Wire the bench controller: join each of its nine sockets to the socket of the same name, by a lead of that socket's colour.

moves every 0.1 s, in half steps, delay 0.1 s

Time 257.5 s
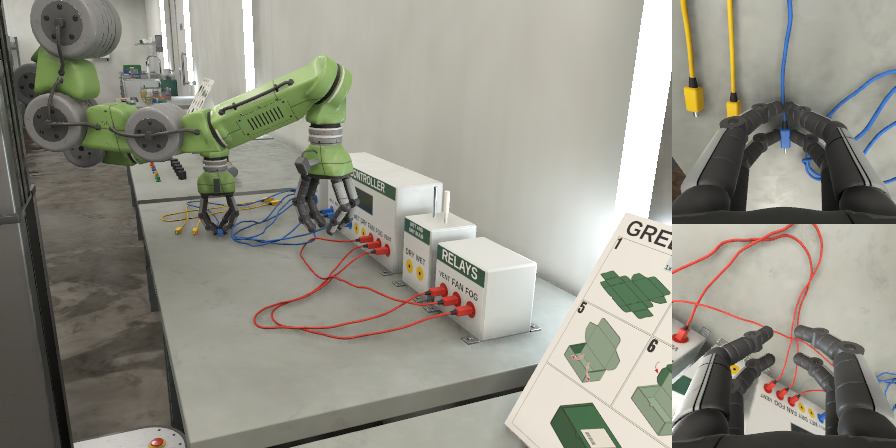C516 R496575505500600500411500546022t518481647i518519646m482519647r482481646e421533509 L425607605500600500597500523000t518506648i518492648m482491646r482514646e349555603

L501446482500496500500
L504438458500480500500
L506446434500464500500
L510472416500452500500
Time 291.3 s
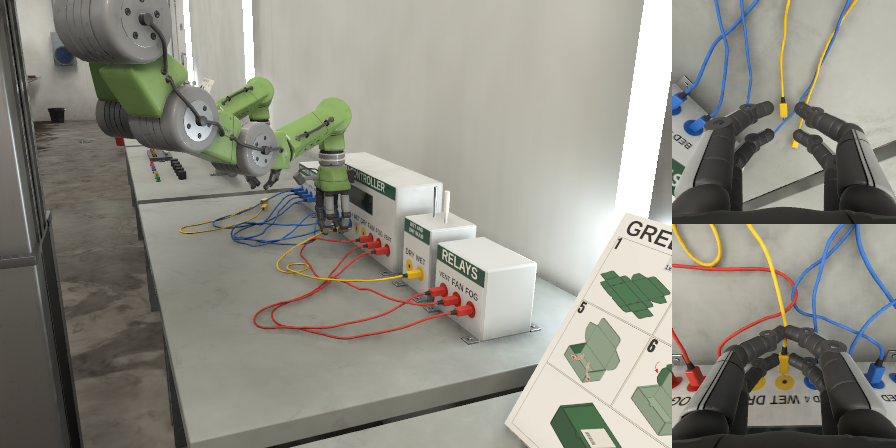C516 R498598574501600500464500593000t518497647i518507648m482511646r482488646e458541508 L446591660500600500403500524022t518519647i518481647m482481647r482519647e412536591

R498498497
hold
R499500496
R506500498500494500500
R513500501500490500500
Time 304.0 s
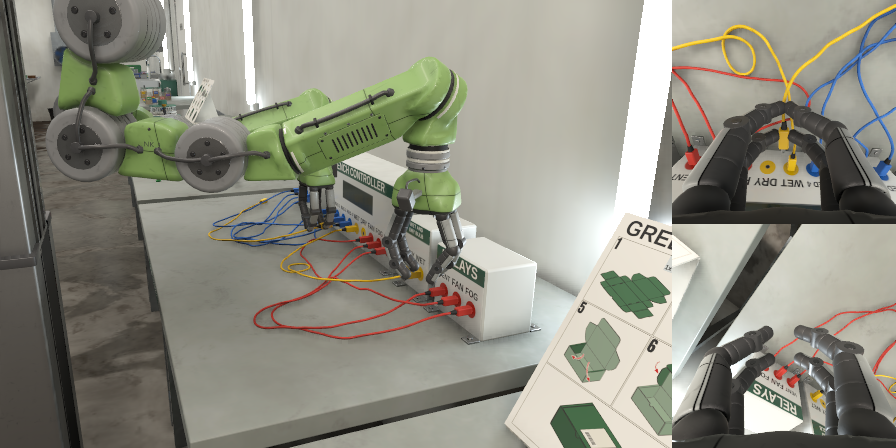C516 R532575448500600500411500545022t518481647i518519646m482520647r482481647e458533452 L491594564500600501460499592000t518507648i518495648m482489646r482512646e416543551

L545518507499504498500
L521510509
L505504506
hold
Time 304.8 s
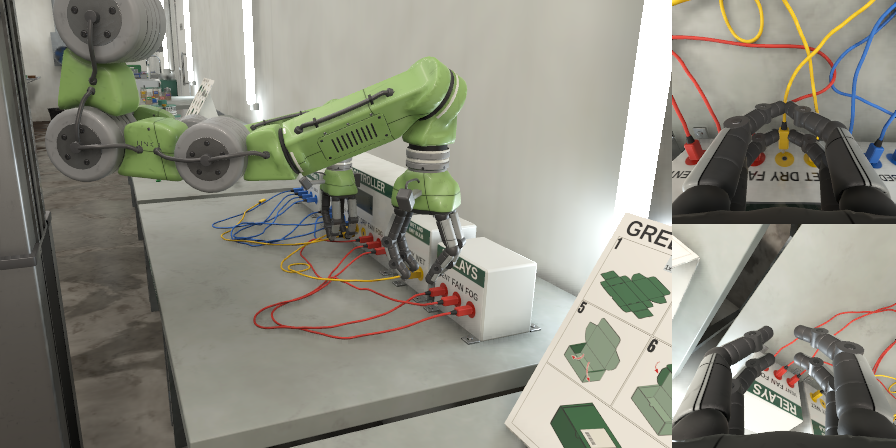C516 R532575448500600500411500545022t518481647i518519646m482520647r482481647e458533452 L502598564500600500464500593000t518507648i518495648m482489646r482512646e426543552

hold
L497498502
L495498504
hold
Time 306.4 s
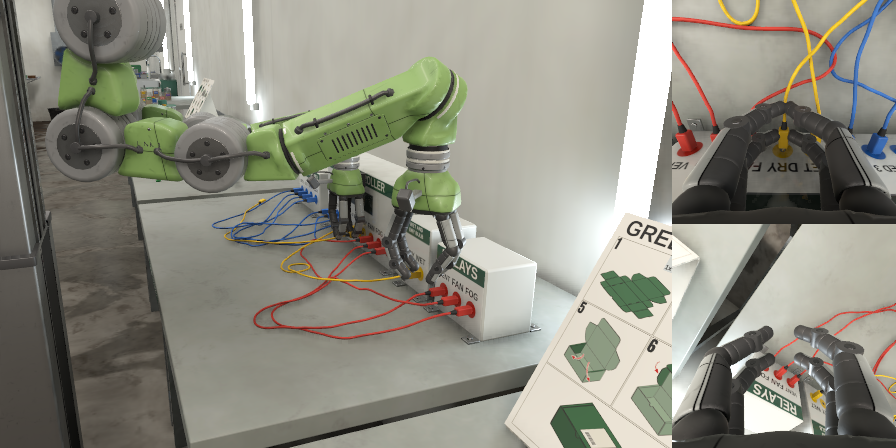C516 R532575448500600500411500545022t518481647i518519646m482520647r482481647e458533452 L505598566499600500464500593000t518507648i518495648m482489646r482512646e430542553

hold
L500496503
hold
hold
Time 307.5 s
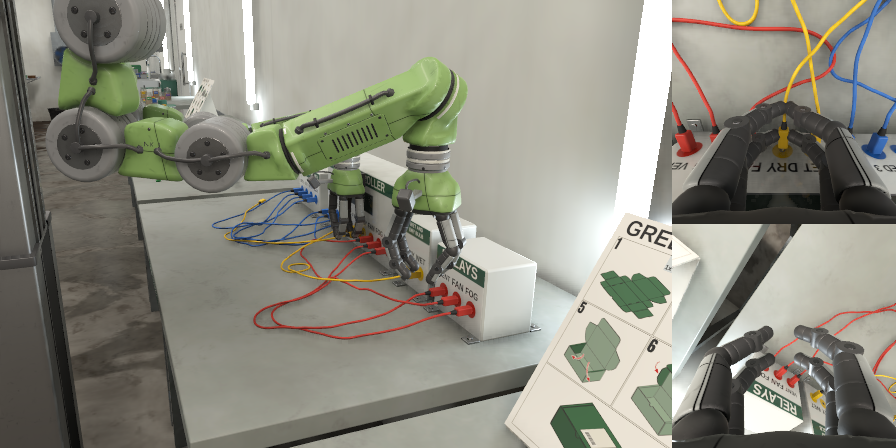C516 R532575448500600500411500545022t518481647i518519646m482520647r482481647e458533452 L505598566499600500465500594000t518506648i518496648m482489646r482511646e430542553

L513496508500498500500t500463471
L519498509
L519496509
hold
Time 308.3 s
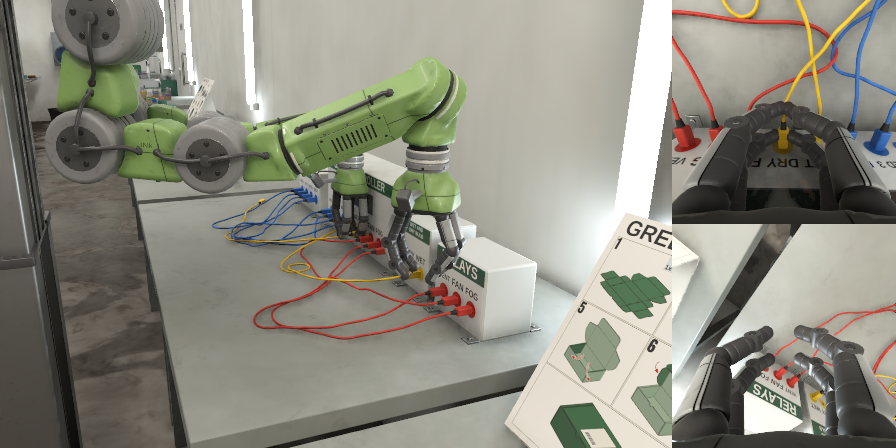C516 R532575448500600500411500545022t518481647i518519646m482520647r482481647e458534452 L507598567498600499464500593000t518504647i518495648m482489646r482510645e433542554

hold
hold
Lt500464472i500550453m500548461r500454463
L497498502t500474482i500538469m500538474r500464476
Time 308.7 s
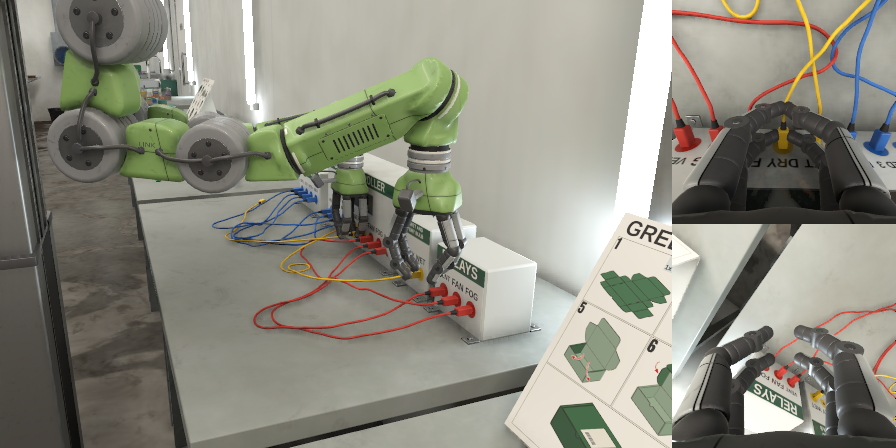C516 R532575448500600500411500545022t518481647i518519646m482520647r482481647e458533452 L507598567498600499464500593000t518504647i518496648m482489646r482510645e432542554

Lt500498495i500509491m500512493r500489494
L497496502500500500500t500516500i500484499m500491500r500510501
L497494502t500519500i500480500m500488500r500513501
L493488500t500517502i500480502m500488501r500514501
L474472499t500506501i500491501m500493501r500507501
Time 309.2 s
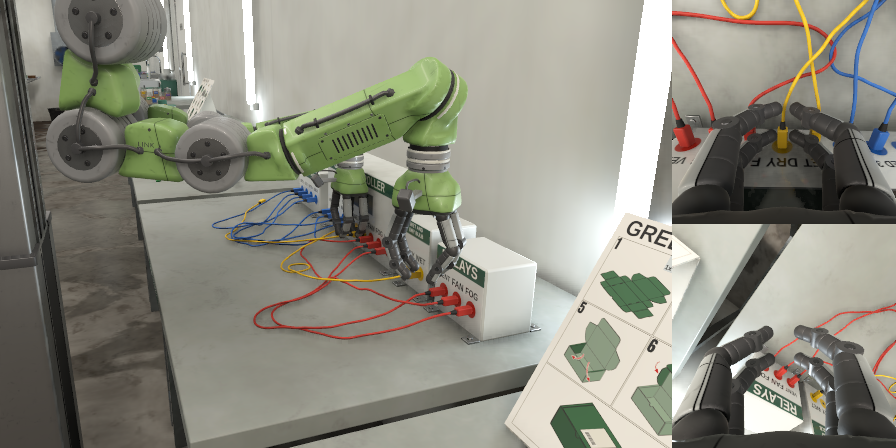C516 R532575448500600500411500545022t518481647i518519646m482520647r482481647e458533452 L507598567498600499464500593016t518518646i518485646m482482646r482517646e432541554

L454456504m500498500r500502500
L435458537500494500500t500499500m500501500
L425472574500486500500r500499500
L427488600500478500500
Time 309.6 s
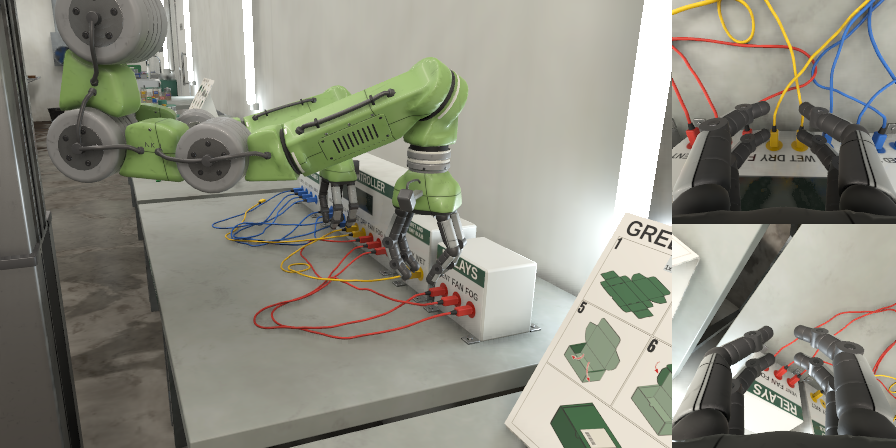C516 R532575448500600500411500545022t518481647i518519646m482520647r482481647e458533452 L499591570499600499463500593031t518524647i518476647m482476647r482524646e425540554

L434500610500474500500
L439504614501472502500
L441504612501472502500
Re501498502 L440502611501472502500e490508534
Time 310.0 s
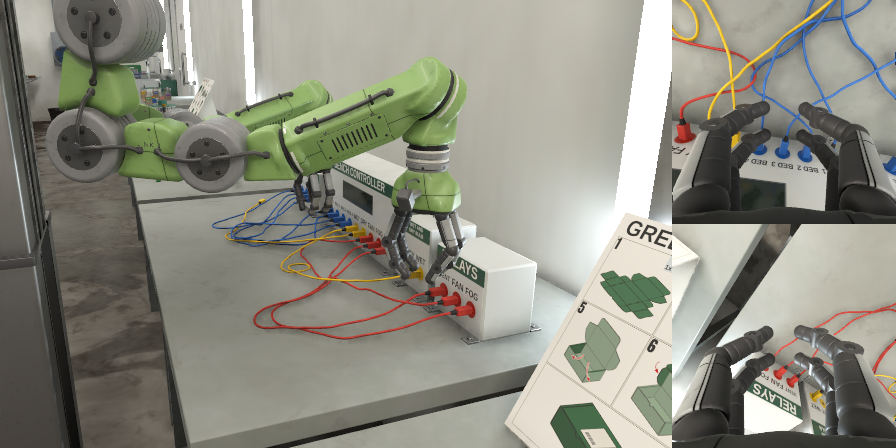C516 R532575449500600500411500545022t518481647i518519646m482520647r482481647e458533452 L485590592499600499447501585031t518523647i518476647m482477647r482523647e417541559

L438502609503472500500
L440502611503470500500
L440504611502470499500
L440504611502472499500
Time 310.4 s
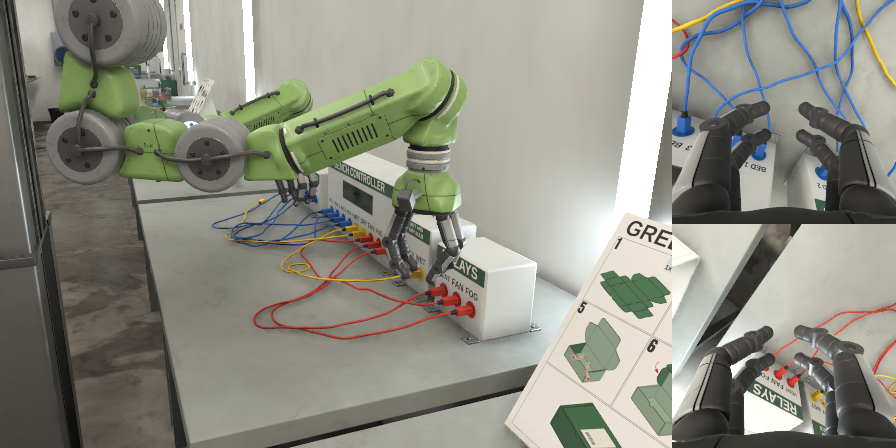C516 R532575448500600500411500545022t518481647i518519646m482520647r482481647e458533452 L473590616499600499430500572031t518523647i518476647m482477647r482523647e415541567

L442502611503472500500
L442502611503472500500
L442504611503472500500
L442504611503472500500
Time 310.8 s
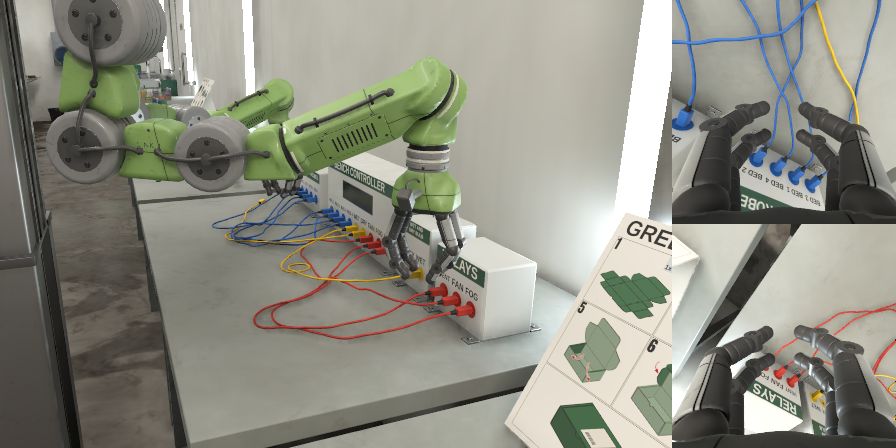C516 R532575449500600500411500545022t518481647i518519646m482520647r482481647e458533452 L461591639500600499417501556031t518523647i518476647m482477647r482523647e415540579

L441506610503472500500
L444514603503474500500
L450522591504476499500
L460524571504482499500
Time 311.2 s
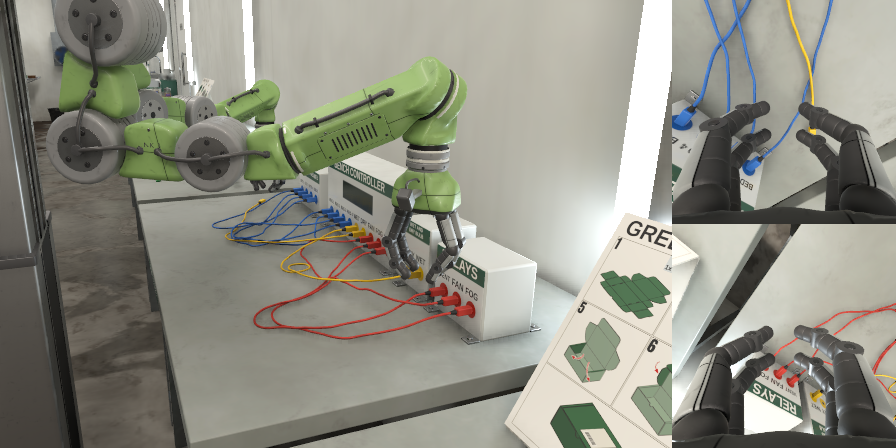C516 R532575449500600500411500545022t518481647i518519646m482520647r482481647e458533452 L449594663500600499407500538031t518523647i518476647m482477647r482523647e414536595

L473522547503490500500
L486512522
L495504506
L499498498502500499500
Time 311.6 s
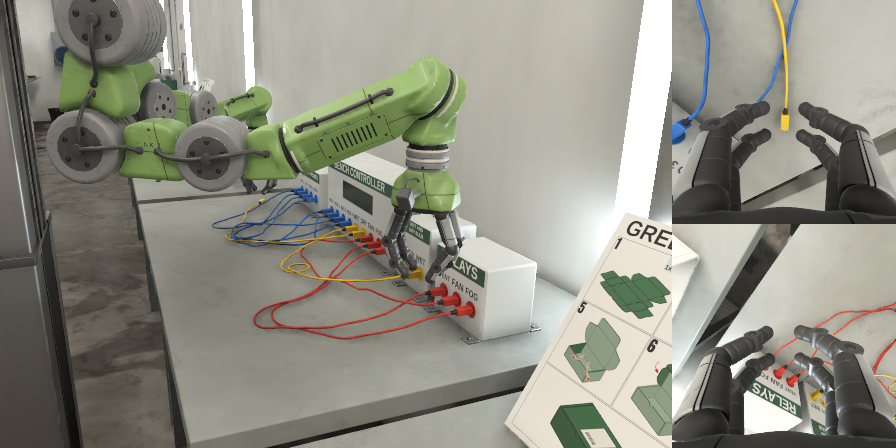C516 R532575449500600500411500545022t518481647i518519646m482520647r482481647e458533452 L442598674500600499405500530031t518523647i518476647m482477647r482523647e413533603

L500498497
hold
hold
hold
hold
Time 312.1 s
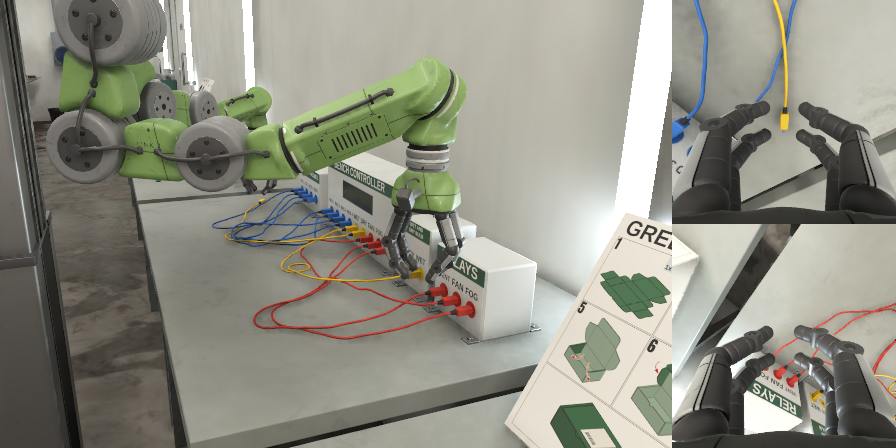C516 R532575449500600500411500545022t518481647i518519646m482520647r482481647e458533452 L442598674500600500405500530031t518523647i518476647m482477647r482523647e413534603

L499496496
L501496494
hold
hold
hold
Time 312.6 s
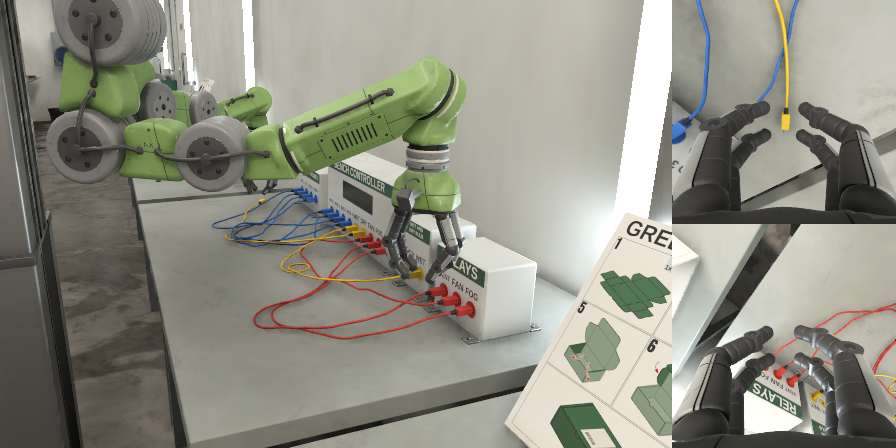C516 R532575449500600500411500545022t518481647i518519646m482520647r482481647e458533452 L443598674500600500405500530031t518523647i518476647m482477647r482523647e413534603

L495518496500510500500t500495500i500505500m500505500r500495500
L494538495500520500500
L495546496502516499500t500495500i500505500m500505500r500495500
L497538500t500491497i500513496m500513496r500487496
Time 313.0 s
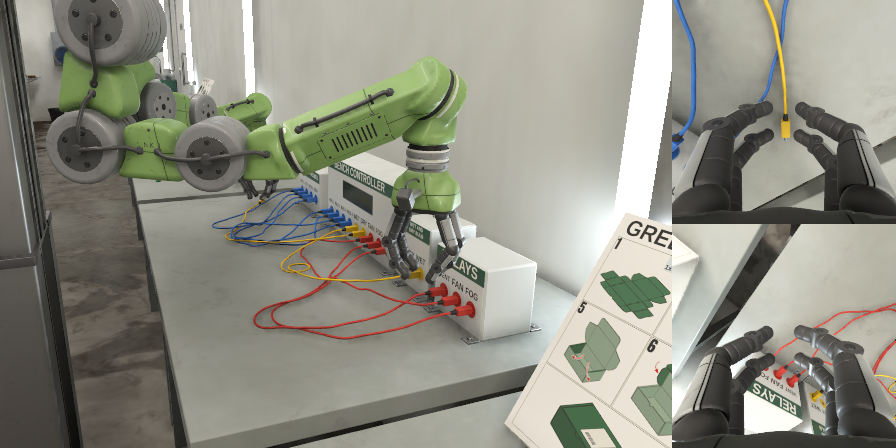C516 R532575449500600500411500545022t518481647i518519646m482520647r482481647e458533452 L442604674500600499407500538023t518519647i518480647m482481647r482519647e413536602

L499522498t500499500i500502500m500501500r500499500
L498506497
Lm500495502
Lm500498501
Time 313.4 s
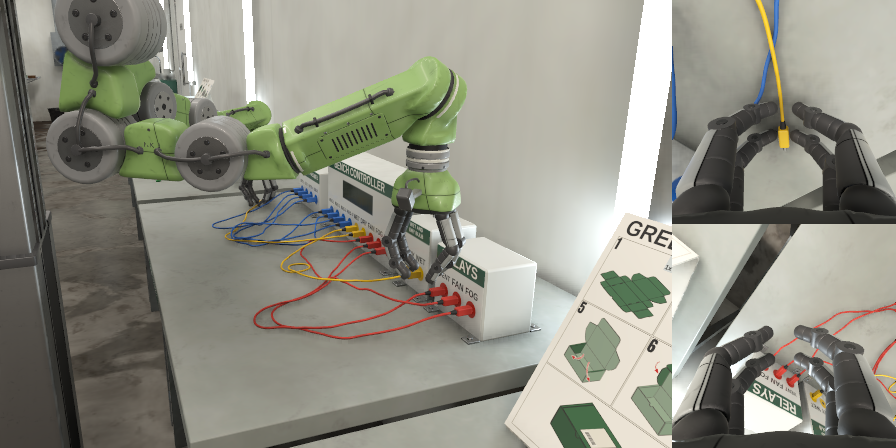C516 R532575449500600500411500545022t518481647i518519646m482520647r482481647e458533452 L442608674500600500408500539016t518516646i518484646m482484646r482516646e413538602

hold
Li500499500
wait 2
Le504488505
Lt500499500i500501500m500501500r500499500
Lt500495500i500505500m500505500r500495500
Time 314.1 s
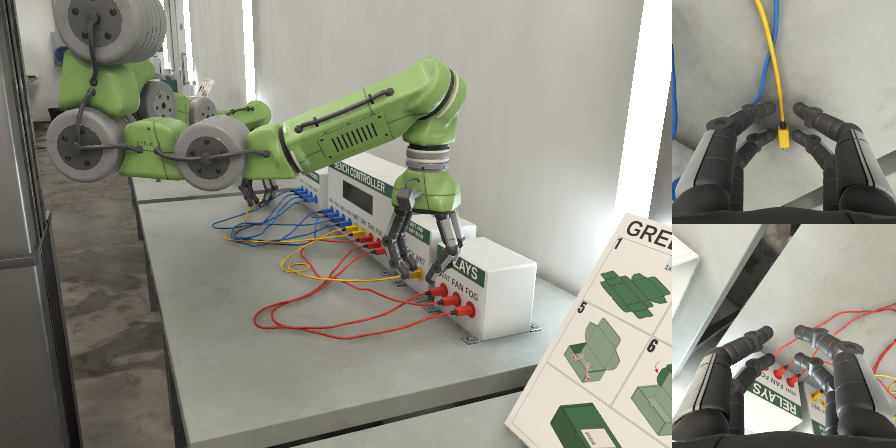C516 R532575449500600500411500545022t518481647i518519646m482520647r482481647e458533452 L442608674500600500408500539018t518517647i518483646m482483647r482517646e413537602

hold
L500496497t500495500i500505500m500505500r500495500
Re503502500 Lt500495500i500505500m500506500r500495500e504488502
Lt500495500i500505500m500501500r500500499
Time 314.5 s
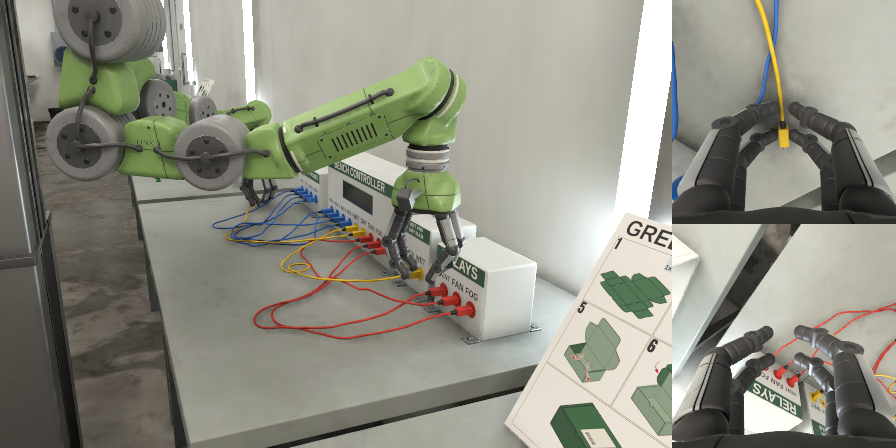C516 R532575449500600500411500545022t518481647i518519646m482520647r482481647e457533452 L442608674500600500408500539008t518511647i518488647m482487647r482514647e413536602

Lt500495500i500505500m500500499r500500499
Lt500495500i500505500
Lt500495500i500506500
Lt500494499i500507499
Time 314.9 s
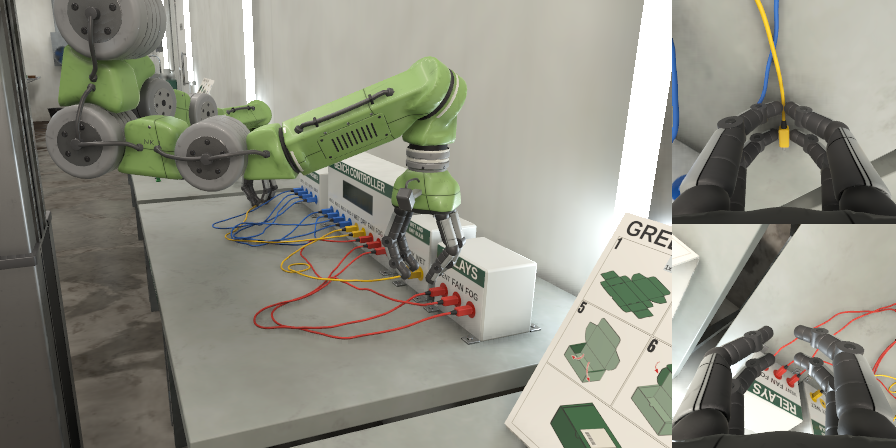C516 R532575449500600500411500545022t518481647i518519646m482520647r482481647e458533452 L442608674500600500408500539000t518507648i518491648m482486647r482514647e413535602

Lt500496498i500505498m500503499r500498499
L498498497t500487493i500517491m500515494r500486494
L498496497t500480489i500527484m500525488r500475488
L497472492500502500500t500476487i500533480m500529484r500471485
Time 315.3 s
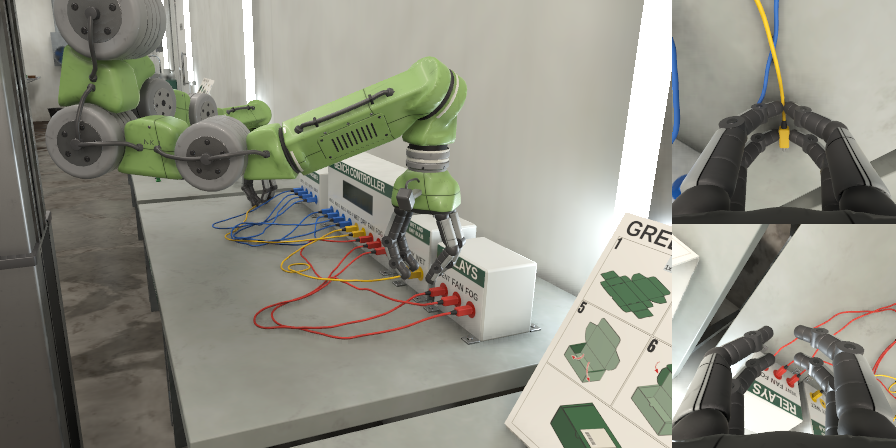C516 R532575449500600500411500545022t518481647i518519646m482520647r482481647e458533452 L442608673500600500408500539000t518506648i518491648m482489646r482513646e413535602

L495444486
L495424466500506500500
L496418444500512500500
L498430420500516500500
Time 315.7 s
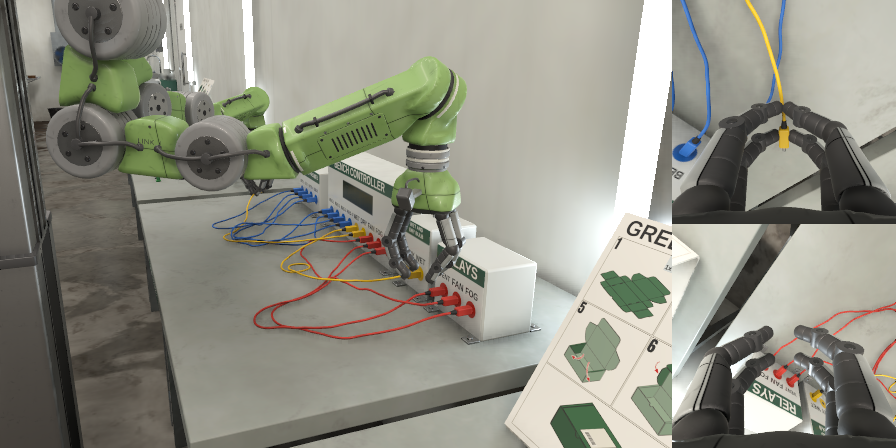C516 R532575449500600500411500545022t518481647i518519646m482520647r482481647e457533452 L441596669500600500409500542000t518506647i518491648m482489646r482512646e412534599

L499452404498518501500
L499470394498520501500
L500478391498520501500
L503482392498520501500
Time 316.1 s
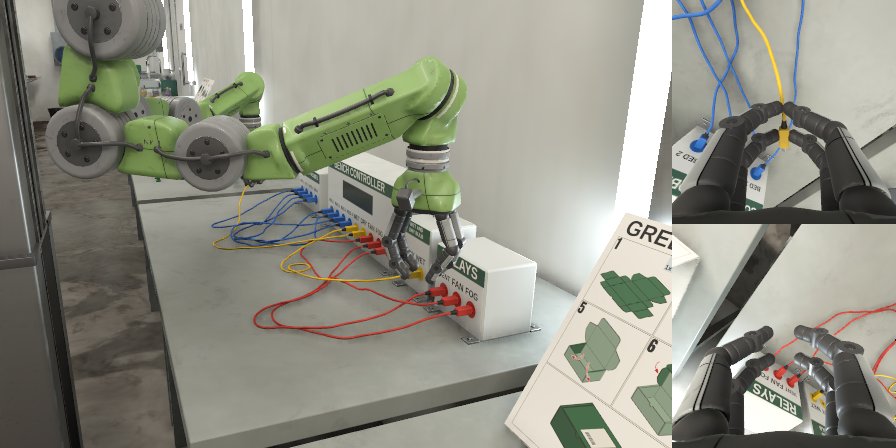C516 R532575449500600500411500545022t518481647i518519646m482520647r482481647e458533452 L441587649500600502416499554000t518506647i518491648m482489646r482512646e408536582

L504484390496520501500e476512423
L510488391496520501500e478520432
Re503500500 L518492393497520500500e480526438
L531496396497520500500e483516446
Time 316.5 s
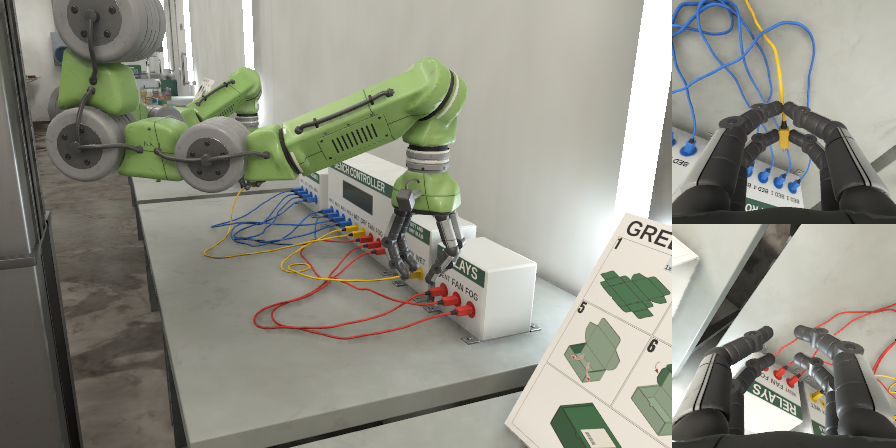C516 R532575449500600500411500545022t518481647i518519646m482520647r482481647e458533452 L443584626500600501424499565000t518506647i518491648m482489646r482512646e402539565

L539498400498520501500e484506455
L545502403498520501500
L551506404497520500500
L552506405497520500500
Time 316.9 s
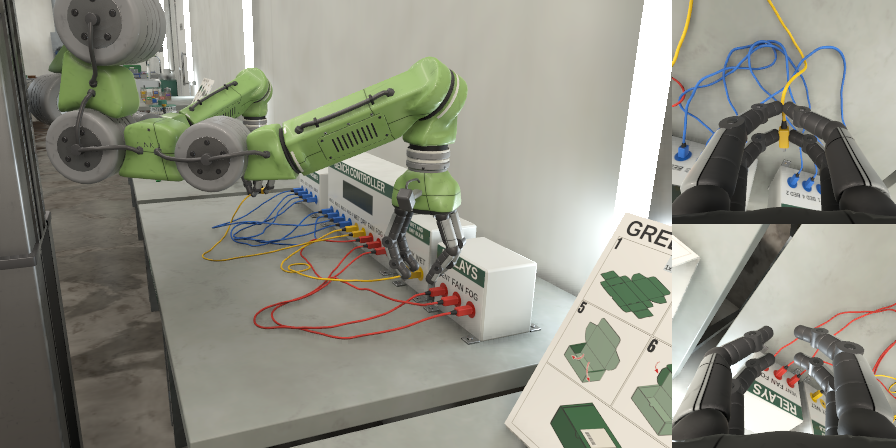C516 R532575448500600500411500545022t518481647i518519646m482520647r482481647e458533452 L452583606500600502434498576000t518506647i518491648m482489646r482512646e398541554

L552506405497520500500
L551506404497520500500
L497502500499500498500
hold
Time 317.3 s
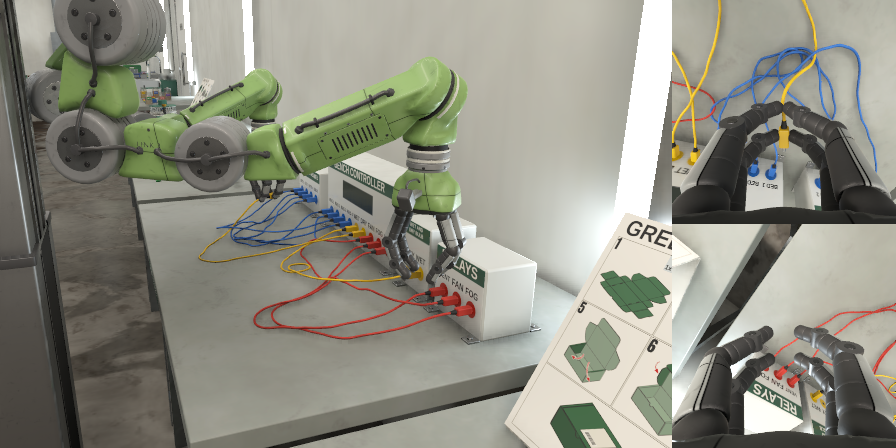C516 R532575448500600500411500545022t518481647i518519646m482520647r482481647e458533452 L457584597500600502439499580000t518506647i518491648m482489646r482512646e397541551

L494502499498500501500
hold
hold
L522508486500502500500
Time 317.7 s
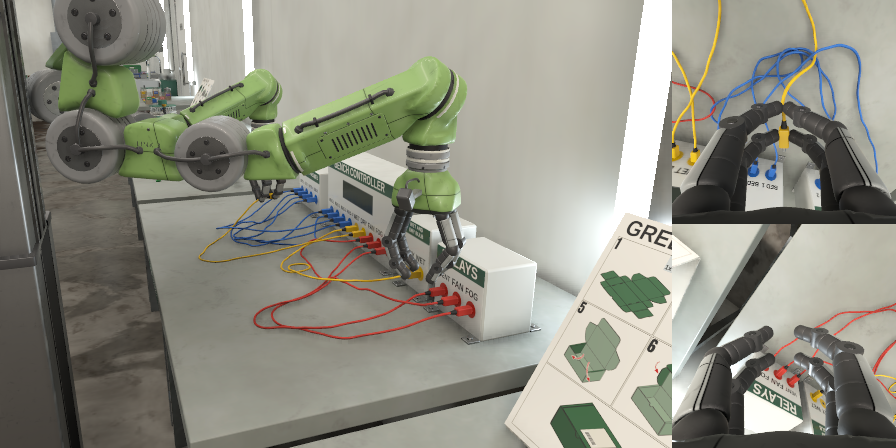C516 R532575448500600500411500545022t518481647i518519646m482520647r482481647e458533452 L457584597500600502440499580000t518506647i518491648m482489646r482512646e397541551

L546514471500506500500
L560516454500508500500
L562516442499510498500
L555514430499510498500
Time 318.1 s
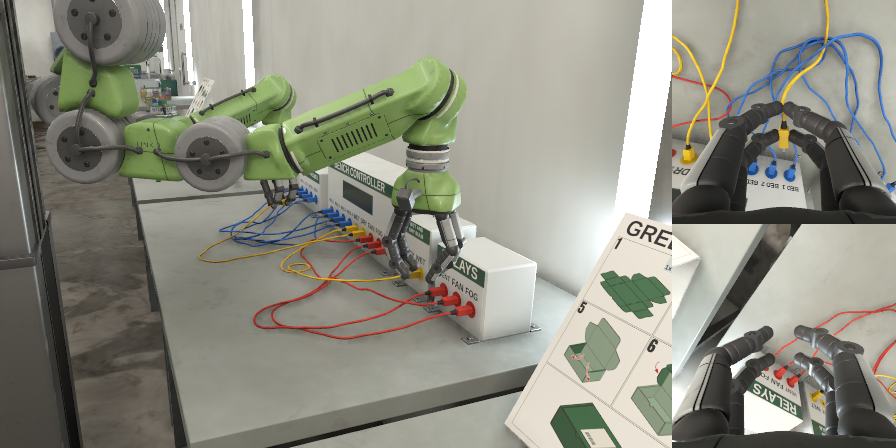C516 R532575448500600500411500545022t518481647i518519646m482520647r482481647e458533452 L467587590499600502443498582000t518506647i518491648m482489646r482512646e401542552

L546508420499510498500
L534504414499512498500
L527502411499512498500
L520502409497510500500
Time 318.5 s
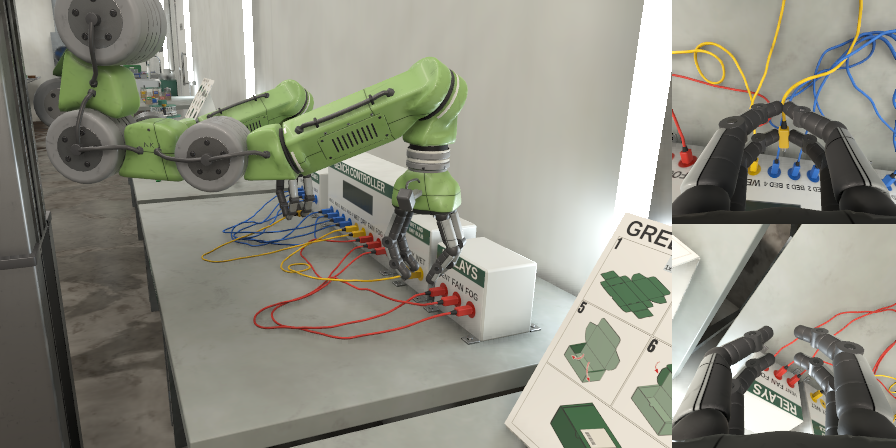C516 R532575448500600500411500545022t518481647i518519646m482520647r482481647e458533452 L476589573500600502450499587000t518506647i518491648m482489646r482512646e404542550

L515502408497510500500
L507502408497512500500
L501500410497512500500
L497500408497510500500
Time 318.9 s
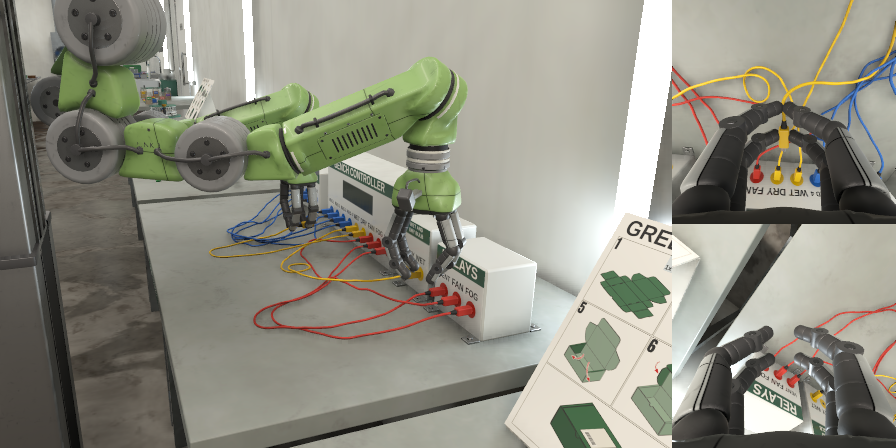C516 R532575448500600500411500545022t518481647i518519646m482520647r482481647e458533452 L479589553500600501457499590000t518506647i518491648m482489646r482512646e404541547

L496502406497510500500
L501502406498508501500
L507502408500506500500
L516502409
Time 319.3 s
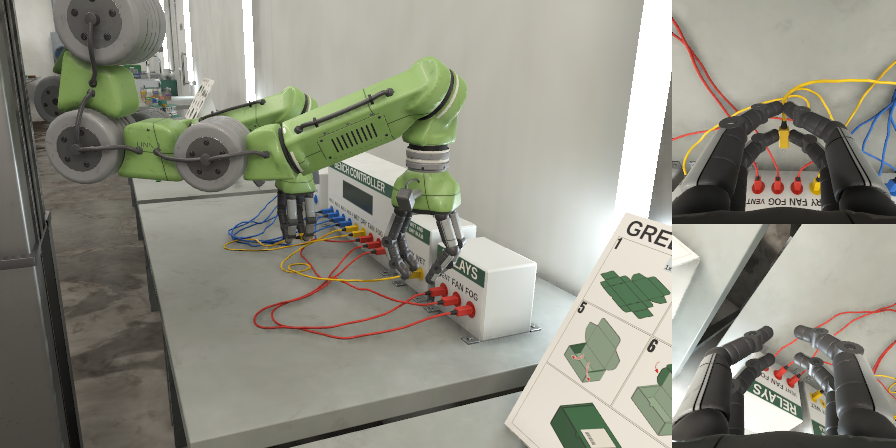C516 R532575448500600500411500545022t518481647i518519646m482520647r482481647e458533452 L480590533499600501463499593000t518506647i518491648m482489646r482512646e404540544

L521502410
L527500411497500500500
L529500414
L525502430
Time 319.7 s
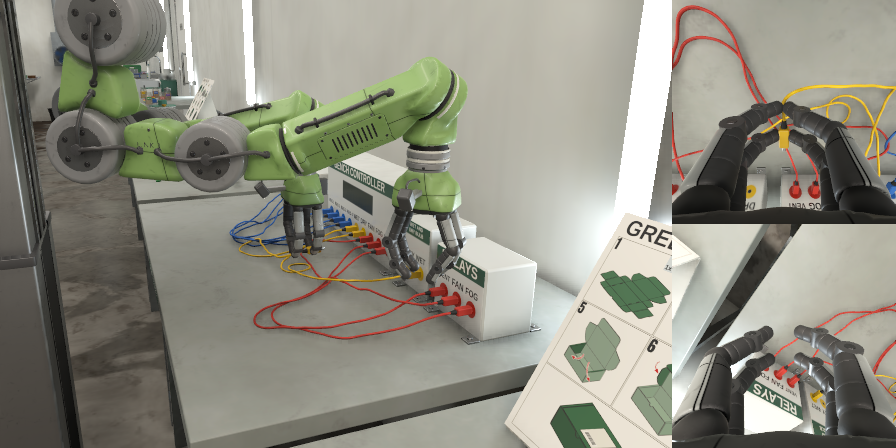C516 R532575448500600500411500545022t518481647i518519646m482520647r482481647e458533452 L485590513499600501464499593000t518506647i518491648m482489646r482512646e412538539

L520500449
L510498470
hold
hold
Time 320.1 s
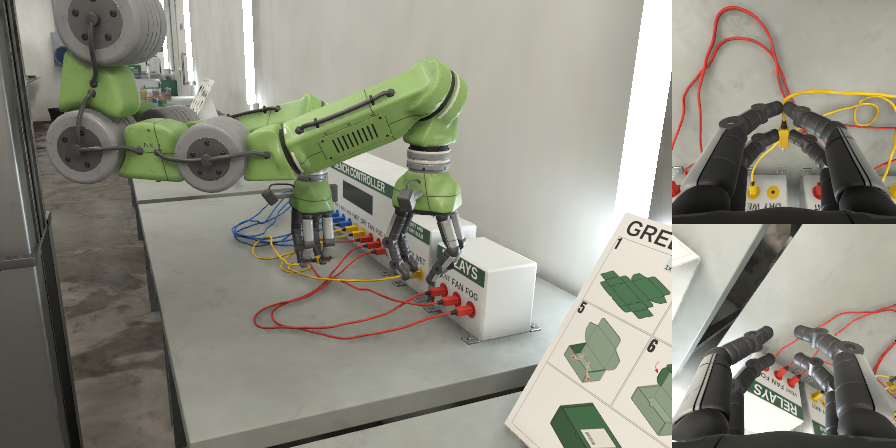C516 R532575448500600500411500545022t518481647i518519646m482520647r482481647e458533452 L489591504499600501464499593000t518506647i518491648m482489646r482512646e418537534

L497500502
hold
hold
hold
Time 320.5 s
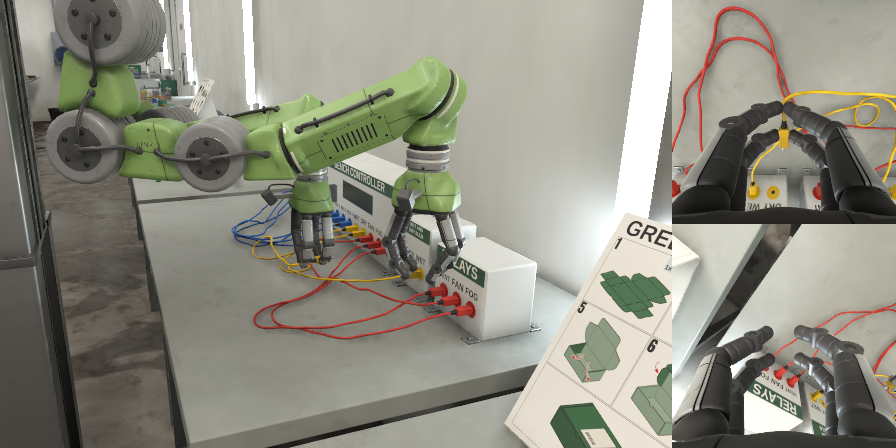C516 R532575448500600500411500545022t518481647i518519646m482520647r482481647e458533452 L489591504500600500464500593000t518506647i518491648m482489646r482512646e418537534

hold
L495498504
hold
hold
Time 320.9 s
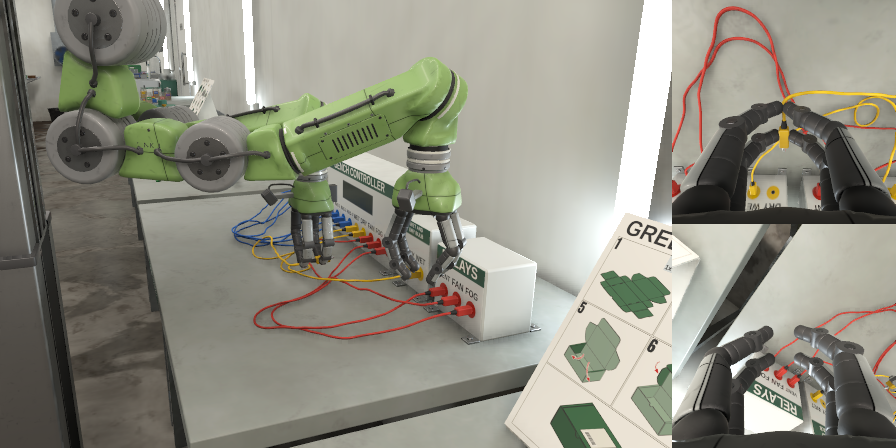C516 R532575448500600500411500545022t518481647i518519646m482520647r482481647e458533452 L489591504500600500464500593000t518506647i518491648m482489646r482512646e418537534

hold
L526506506
L558510512
L587510518
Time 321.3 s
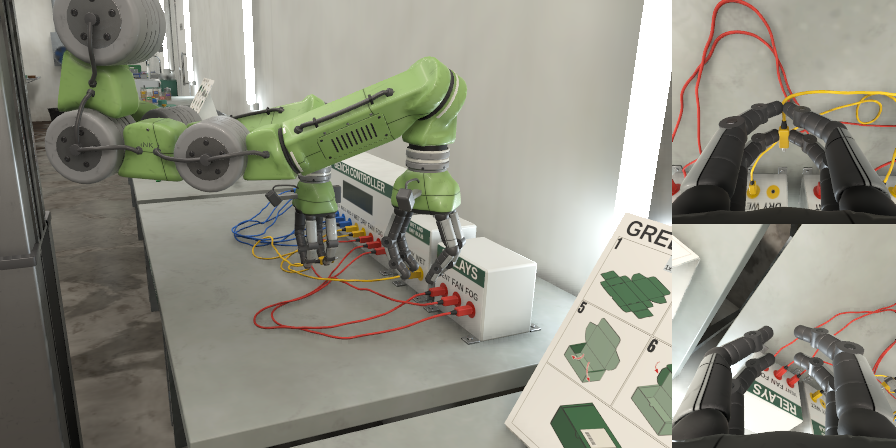C516 R532575448500600500411500545022t518481647i518519646m482520647r482481647e458533452 L492592505500600500464500593000t518506647i518491648m482489646r482512646e420537534

L604512521
L604516523
L590518526
L565518522
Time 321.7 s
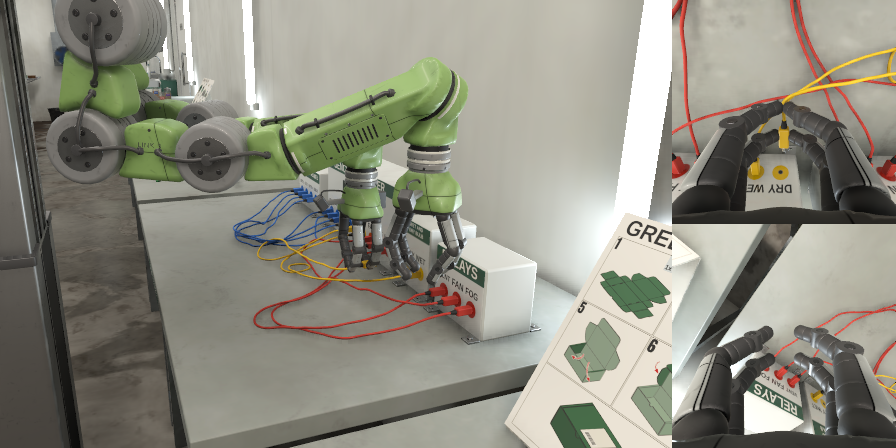C516 R532576448500600500411500545022t518481647i518519646m482520647r482481647e458533452 L513596509498600500464499593000t518506647i518491648m482489646r482512646e438534531

L542514517
L520508510
hold
hold
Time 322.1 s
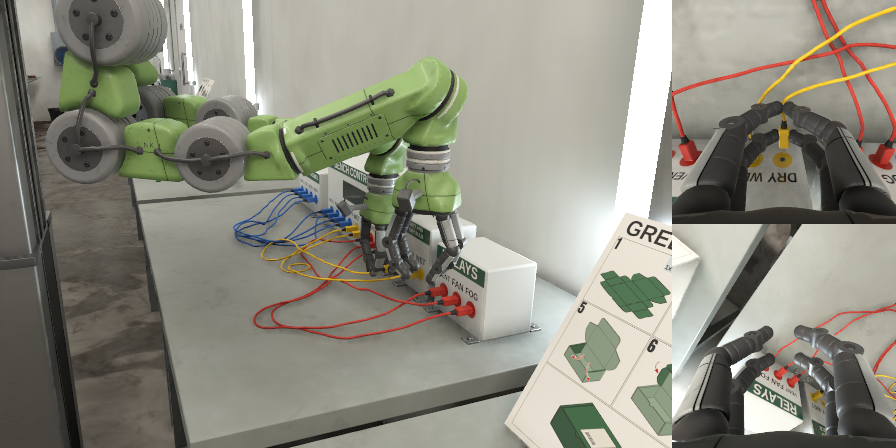C516 R532575448500600500411500545022t518481647i518519646m482520647r482481647e457533452 L522598512499600500464500593000t518506647i518491648m482489646r482512646e447532531

L498498501
hold
hold
L508500504500502497500
L516500505
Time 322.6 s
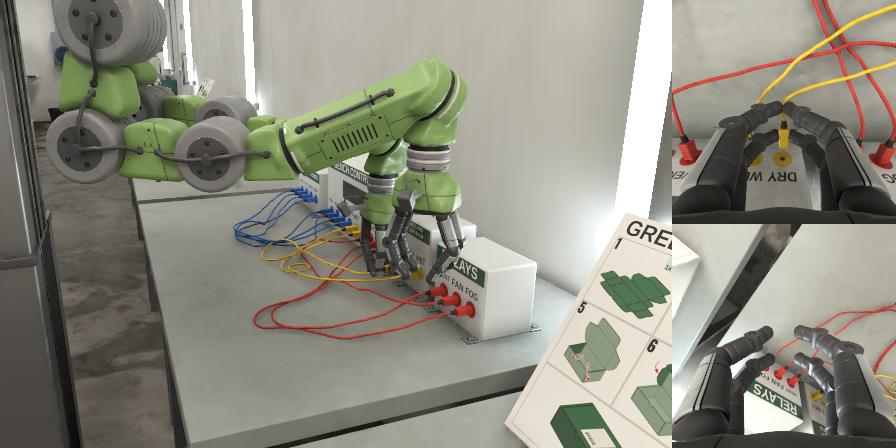C516 R532575448500600500411500545022t518481647i518519646m482520647r482481647e457533452 L522598512500600500464500593000t518506647i518491648m482489646r482512646e447532531

L516500505500502497500
L509498506
L506498505
L505496504
